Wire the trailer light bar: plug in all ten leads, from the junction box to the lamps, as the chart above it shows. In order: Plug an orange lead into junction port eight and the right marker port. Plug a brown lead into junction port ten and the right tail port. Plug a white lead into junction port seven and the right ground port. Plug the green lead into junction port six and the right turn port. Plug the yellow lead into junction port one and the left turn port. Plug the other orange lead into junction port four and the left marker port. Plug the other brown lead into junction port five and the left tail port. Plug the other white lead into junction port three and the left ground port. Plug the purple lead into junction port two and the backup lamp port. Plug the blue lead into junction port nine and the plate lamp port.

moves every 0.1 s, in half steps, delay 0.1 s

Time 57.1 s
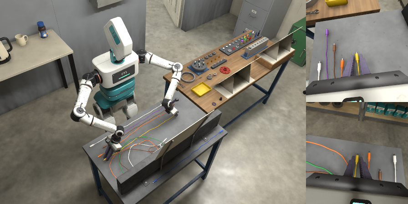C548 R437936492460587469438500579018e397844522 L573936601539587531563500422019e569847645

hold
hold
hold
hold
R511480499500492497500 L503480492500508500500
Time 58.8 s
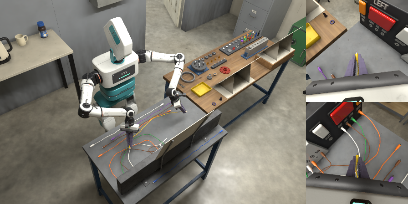C548 R486918511506589456404517521010e412835522 L590916593551586501497503400010e574834661

R598496547499468489500 L536496493501532498500
R598498547499468489500 L536498493500532500500e504494534
R598500547499468489500 L536498493500532500500
R597502549500468490500 L536500493501532498500
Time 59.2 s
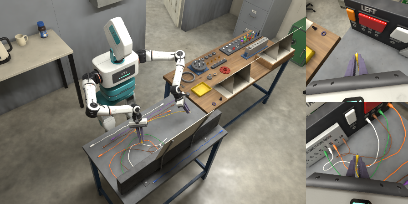C548 R508917521524588458403525497010e424836524 L599916591550586489473504404010e575833669

R595502547500468490500 L535500492501532498500
R598500544499468489500 L536502490503530500500
R598502544499470489500 L539504490502530501500
R599504543500472490500 L539506490500530500500
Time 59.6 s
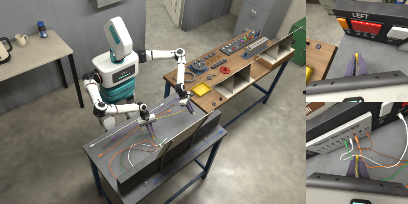C548 R529918532539585466409532474010e436839528 L607916589546586479451505413010e575834674

R599506540500472490500 L538506487500530500500
R598508537497472490500 L538510484501528498500
R599510536497472490500 L541512481501528498500
R599516530499474492500 L542516480501526498500
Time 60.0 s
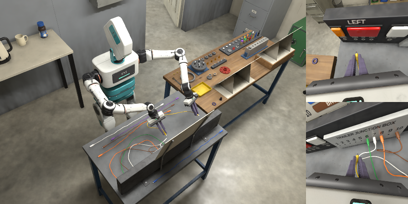C548 R552919540551582475418537455010e448844535 L616919586541586470433506426010e575836676

R595518522499478492500 L543518475500522500500
R584520510501484493500 L541522471500518500500
R571524500499488494500 L538524471501514498500
R556524491499492494500 L531526474501508498500
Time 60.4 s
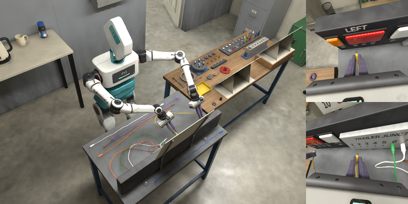C548 R570924544557580482427540445010e460851546 L625923580536586465423507437010e575839670

R538520487500496497500 L523522477
R519512489 L514512486
hold
R500500497
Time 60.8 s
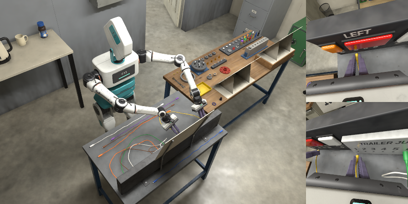C548 R576927542559579483429541443010e464855551 L628927577536586465422507438010e575842665

hold
hold
R501500496 L501500498
R502498494 L502498494
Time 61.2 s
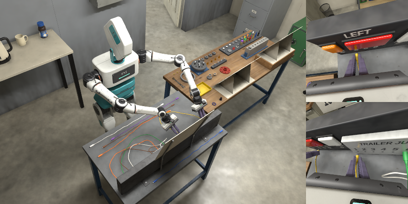C548 R576927541559579483428541443010e464855551 L628927577536586465422507437010e575842665

R505498491 L505500491
R507500491 L507500488500502500500
R509500489 L510500487
R510500487 L510500487
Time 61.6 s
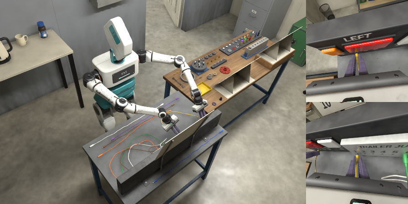C548 R577927540558579483428541443010e465855553 L629927575535587465422507438010e574843662

R510502485 L511500486
R511502483 L512500484
R512502482 L514500483
R513500480 L515500481
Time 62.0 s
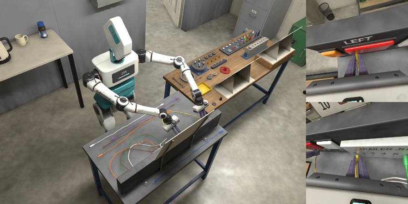C548 R578927539558580484428541443010e467856556 L631927573535587465422507438010e574844659

hold
R508500486
hold
hold
R503500492 L505498494
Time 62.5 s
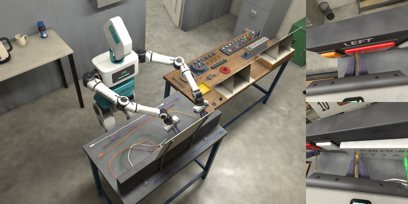C548 R579927538558580484428541443010e467856557 L631927573535587466422507438010e574844658

R500500500 L499498502
R497500500 L498498503
R497500500498500499515 L498498503498500499515
R498500499500500500509 L499498502500500500509
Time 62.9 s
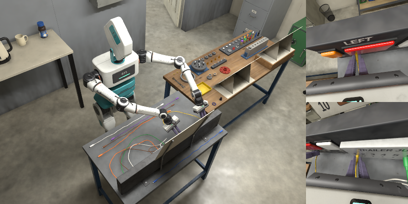C548 R579927538559579483429541443010e466856554 L631927573536586464422507438010e574843661

R500500497 L500498500
hold
L500498500
hold
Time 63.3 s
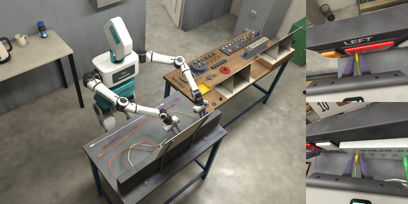C548 R578927538559579483429541443019e466856555 L630927573536586464422507438019e574843661

hold
hold
hold
R480482499500502500500 L488484508500498500500
R456468498499506502500 L476468517500494500500
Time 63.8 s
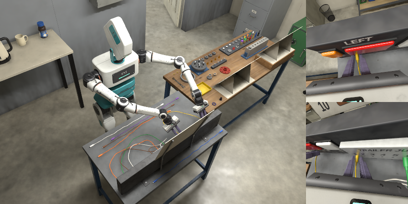C548 R577925538559579483428541444019e464854552 L630925574536586465422507438019e575842662

R426464490500512503500 L466460524500488500500e503464535
R410470485501516506500 L458466528499484502500e502462532
R399478476502520507500 L455476528499478502500e500470528
R393484471504522508500 L453482527500476500500e500482523
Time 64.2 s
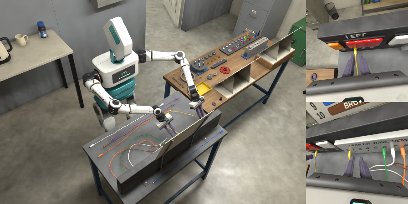C548 R558919535554581476421539452019e451845537 L621918580540586468431506428019e575835669

R391486467503524510500 L453486524500474500500
R391492467500526510500e441468466 L453492524499474502500
R392494465500528510500e440472470 L454496522499472502500
R391496464503528510500e437474473 L454496522499472502500
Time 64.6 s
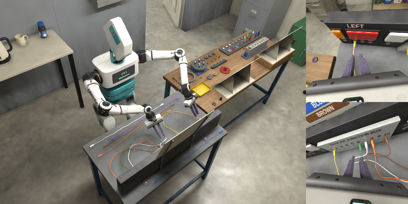C548 R535916528544584467411534469019e436839528 L610915585546586476447505416019e575833672

R391498464503528510500e439480477 L451496520499472502500
R389502463501528511500 L453500521499470502500
R390502461501528511500 L454500520500470500500
R389502463501530511500 L455504521502470501500
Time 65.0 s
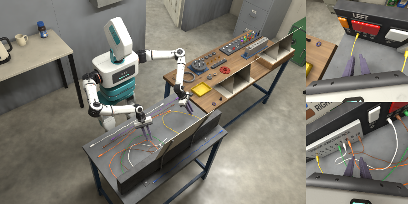C548 R511916520531587461405528488019e422835524 L600915590550586486467504406019e575832669

R391502464501530511500 L454504520499470502500
R391504464501530511500 L453504521499470502500
R389504463501532511500 L453506521500470500500
R389506466500532510500e443492498 L453506521500468500500
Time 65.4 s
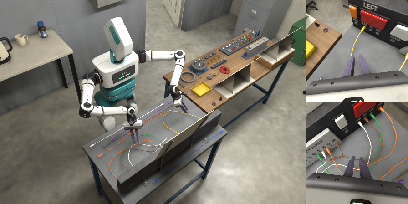C548 R487917512514589456403521511019e408834522 L589916594552586497489503401019e574832664

R391506467500530510500 L451506523499468502500
R391506467501532511500 L450508524499468502500
R390508469501534511500 L450510524499466502500
R388510470501534511500 L450512521499464502500
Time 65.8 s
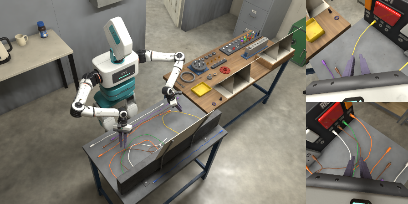C548 R462918504497589455407514534019e394834522 L578917599550586509515502401019e573833658

R390512474501534511500 L450514524499464502500
R396514476501536511500 L450516527500464500500
R402518481502536514500e471504508 L453520527500464500500
R414520486500534513500e479504507 L457524525497464500500e494514475
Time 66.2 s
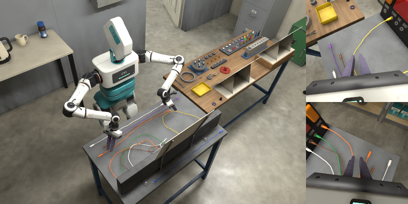C548 R439921499478589460419506558019e383836524 L568921605546586522541501409019e572837651

R432520492500530510500e488506503 L464524523499466502500
R449522500501528508500 L471522520499472502500
R466522504501522508500 L479522517499478502500
R481516505501516506500 L487520513500482500500
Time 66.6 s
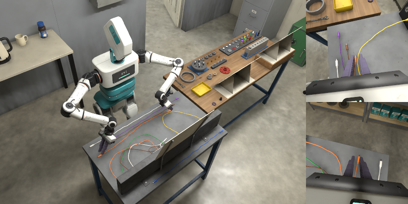C548 R427926498464587466432501574019e382837524 L561926609540587530560500420019e571840648

R492508504500510503500 L495510506500490500500
hold
R502500501 L500500500
hold
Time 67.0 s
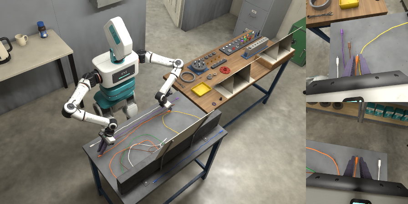C548 R426927499462587468436500577019e383838524 L560927610538587532564500423019e571841648

hold
R500502500 L498502499500506500500
R500506500 L498504499500514500497
R500512500500502500500 L496510499500518500500
R502516501 L496516499500520500500
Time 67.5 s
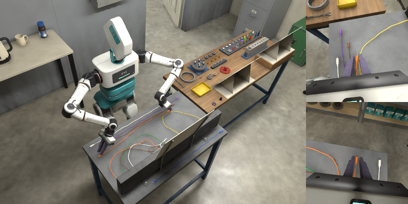C548 R426928499462587468436500577019e384839524 L560928610541587529558500419019e571841648

R502524501500502500500 L496524499500520500500
R500532500500502500500 L497530500500516500500
R500530500500502500500 L497530500500510500500
R502524501 L498526499499506502500
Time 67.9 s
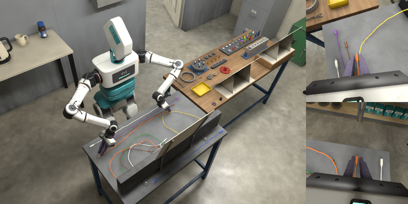C548 R426934499461587469437500578019e386841523 L559934610544586524547500412016e571844648

R502514501 L500514500
hold
L502506501500500500500
R501500498500500500481 L500506500500500500484
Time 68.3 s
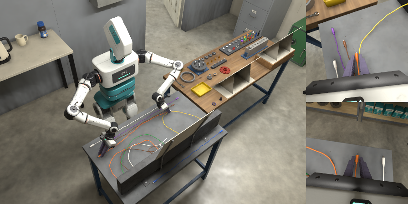C548 R426936499461587469437500578019e387842523 L559936610544587522545500411016e571844648

hold
R500500500
hold
hold
